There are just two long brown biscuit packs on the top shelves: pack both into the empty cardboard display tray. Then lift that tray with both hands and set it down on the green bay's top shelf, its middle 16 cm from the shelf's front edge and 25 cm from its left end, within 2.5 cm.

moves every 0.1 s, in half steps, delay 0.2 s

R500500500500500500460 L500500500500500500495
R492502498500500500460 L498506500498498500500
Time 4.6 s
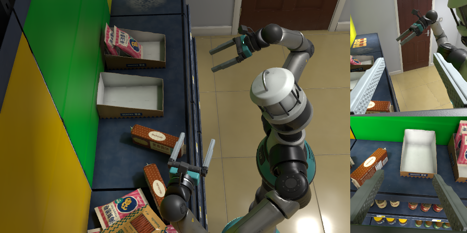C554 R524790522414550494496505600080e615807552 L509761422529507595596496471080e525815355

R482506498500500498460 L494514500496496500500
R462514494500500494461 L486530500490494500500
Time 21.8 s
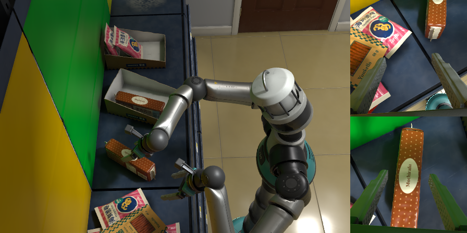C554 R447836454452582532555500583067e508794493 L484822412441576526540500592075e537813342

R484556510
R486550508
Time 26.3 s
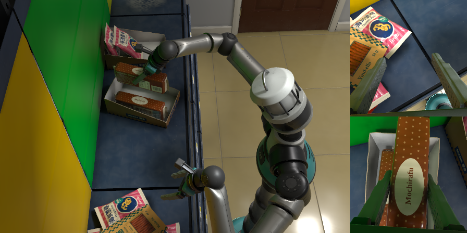C554 R453819534446582519533500594049e542794550 L484822412441576526540500592075e537812342

R500498502
hold
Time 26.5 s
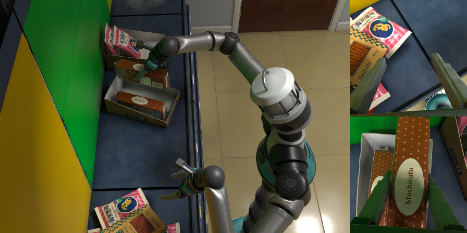C554 R453819536446582518532500595049e542795550 L483822412441576526540500592075e537812342

hold
R504508498
R506520498
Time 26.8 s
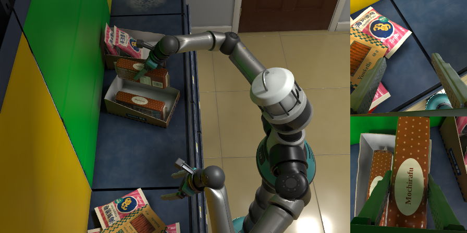C554 R453819536446582518532500595049e543795550 L483822412441576526540500592075e537812342

R508540498
R508558498
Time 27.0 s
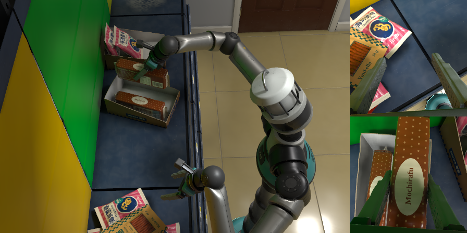C554 R453820536446582518532500595049e543795550 L483822412441576526540500592075e537812342

R506574498
R504582498
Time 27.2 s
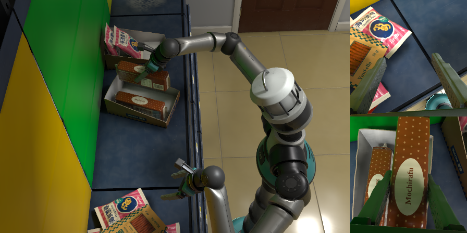C554 R454826536446582518532500595049e545798552 L483822412441576526540500592075e537812342

R502578500e508516504
R500568500e508512504
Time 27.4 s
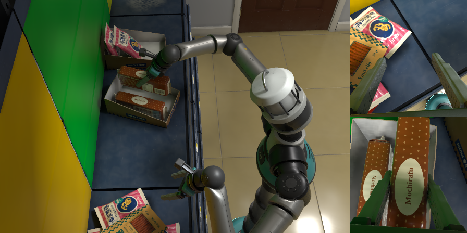C554 R454835535446582519532500595049e546801553 L483822412441576526540500592075e537812342

R500552500
R502536498
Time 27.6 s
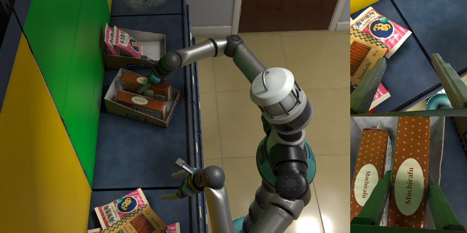C554 R455841535446582519532500595049e547801553 L483822412441576526540500592075e537812342

R502520498
R502510500
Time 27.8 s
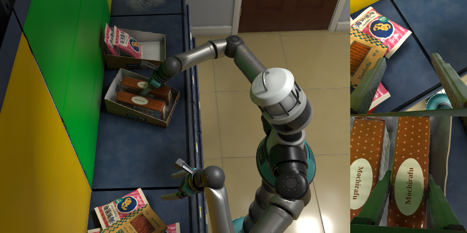C554 R454848536446582518532500595049e547803553 L483822412441576526540500592075e537813342

hold
hold
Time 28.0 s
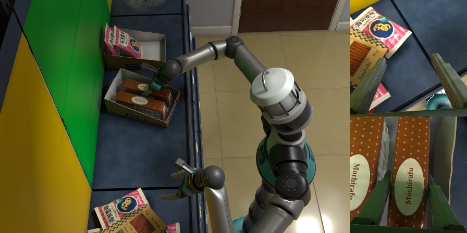C554 R455850535446582518532500595049e548804554 L483822412441576526540500592075e537813342

R500500500
hold
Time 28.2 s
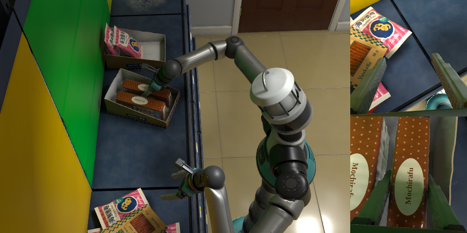C554 R455851535446582518532500595049e548804554 L483822412441576526540500592075e537813342

R500500500500500500510 L500500500500500500460
R500500500500500500507 L500500500500500500460
R500498500 L500500502500500500460
R502492498 L496500510500500500460
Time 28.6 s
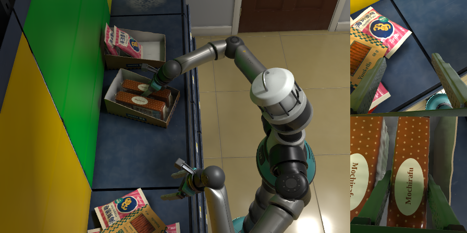C554 R455851535446582518532500595051e547804553 L484822412441576526540500592074e537813342

R504482498 L492502524500500500460
R506464498 L484502548500500502468
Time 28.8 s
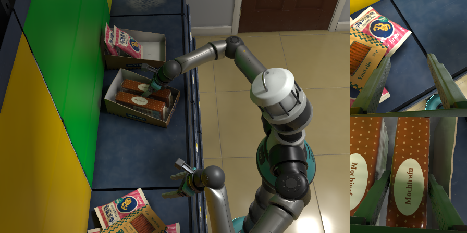C554 R455850535446582518532500595056e548803554 L483822412441576526540500592051e536813343

R510448498 L478504570502498504500
R512434502 L472504590502496504500
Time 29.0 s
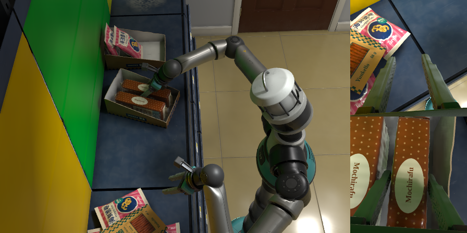C554 R455849535446582518532500595056e548803554 L483823414441576526540500592037e534813344

R512428508 L469506602502496504500
R508438522 L467506606502498504500
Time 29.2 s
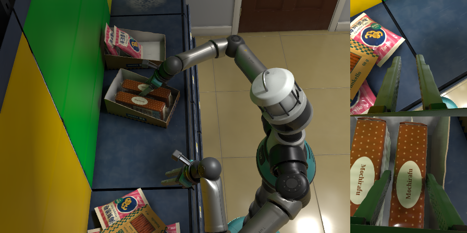C554 R456841535446582518532500595056e548801554 L479823424440575526539500592015e524813355

R502454536500500502500 L467506606502498506500
R496472546 L467504606502498506500
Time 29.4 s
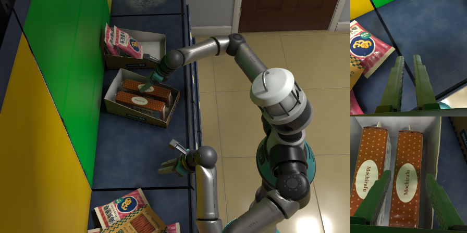C554 R457835535446582518532500595056e549800554 L477824433439575525538500592014e521813360

R494488548 L467506606502498504500
R494496538502500502500 L467506606502496504500
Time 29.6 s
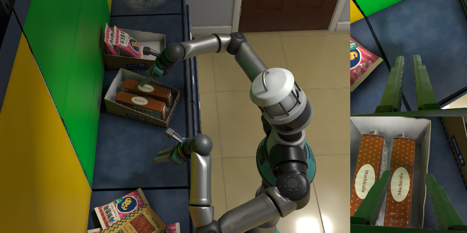C554 R458829540445581518532500595056e550799555 L472825447437573525537500593014e513813375

R494500524 L467506606504496506500
R498500512 L467504604504498506500
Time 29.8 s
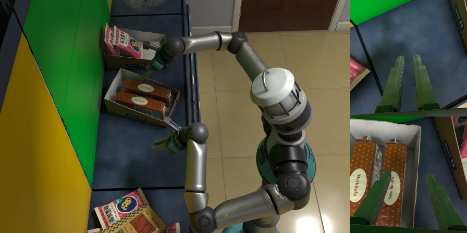C554 R457828544445581518532500595056e551799555 L470825456436573525537501593014e512812381

L467506604502498506500
R500500500 L467506604502498506500
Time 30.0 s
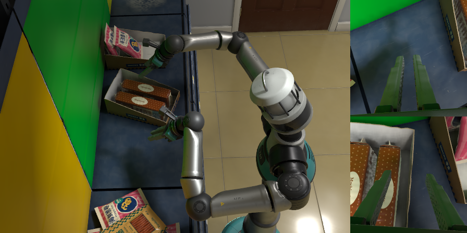C554 R456828548444581519532500595056e551799555 L465826471434571524535500594014e509811397

L467504604504498504500
L471504594504498504500e516472586
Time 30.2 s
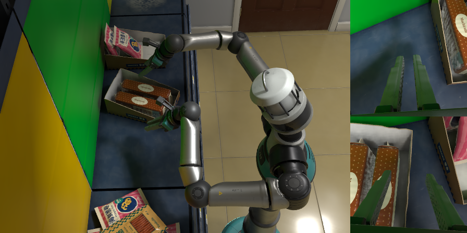C554 R457828548444581519532500595056e551799555 L462827482432570524534501594014e510809408

L476504578e516460568
L482502552502500504500e514468548
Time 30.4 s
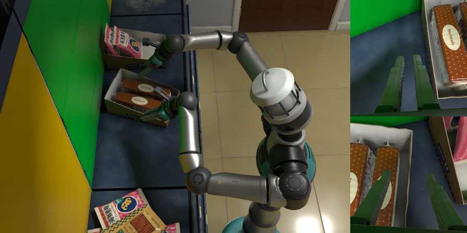C554 R456828548444581519532500595056e551799555 L458827493431569524533500594014e511806418

L488502530e510480530
L494502514
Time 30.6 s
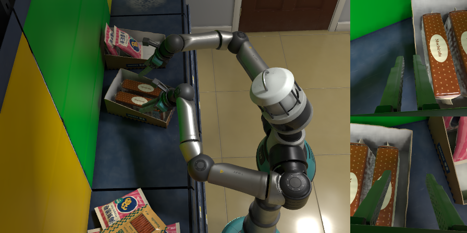C554 R456828548444581519532500595056e551798555 L456828501430568523532501595014e513802424

hold
hold
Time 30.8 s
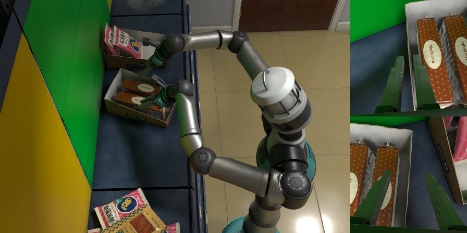C554 R457828548444581519532500595056e551799555 L455828504430567524532501595014e514801425

hold
R498502500500500500460 L498504498
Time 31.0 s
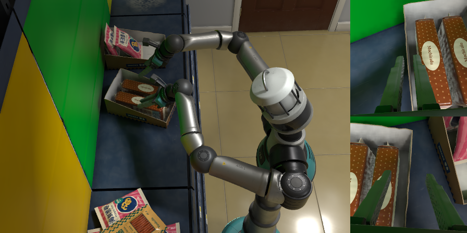C554 R456828548444581519532500595056e551799555 L455828504430567524533500595014e514801425

R498504500500500500460 L496512498
R498508500500500500460 L494522498500498500500
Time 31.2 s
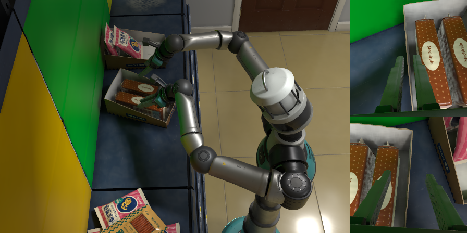C554 R456828548444581519532500595056e551799555 L455828504430567524533500595014e514801425

R498512502 L492530500
R496514502 L490540500
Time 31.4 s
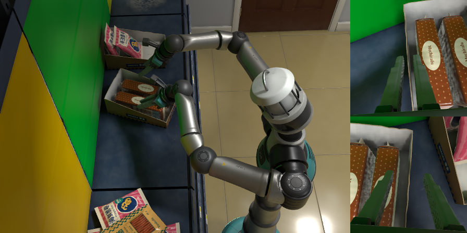C554 R456829548444581519532500595040e551799555 L454830504430567524533500595014e514802425

R494516502 L488546500
R494520502 L488548500
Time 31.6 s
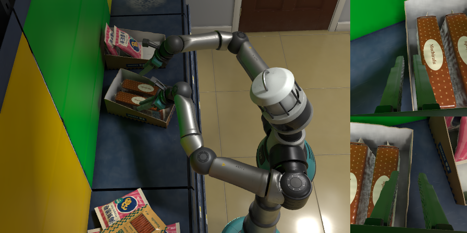C554 R456830548444581519532500595022e551799555 L453833504429567524532500595014e514805425

R494522502 L490548504
R494526504 L492542504
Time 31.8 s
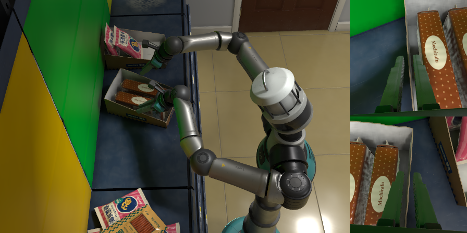C554 R455832548444581519532500595014e551800555 L452838503429567523532500595014e514807425

R492532504 L494534504
R490538502 L496524502
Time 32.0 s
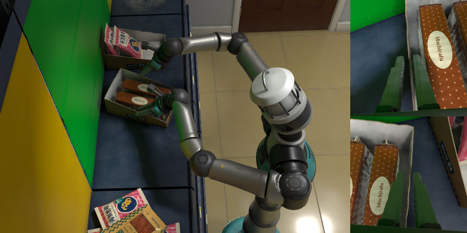C554 R455835548444581519532500595014e551800555 L451844504429567524532500595014e515810426

R490544502 L496514500
R492540502
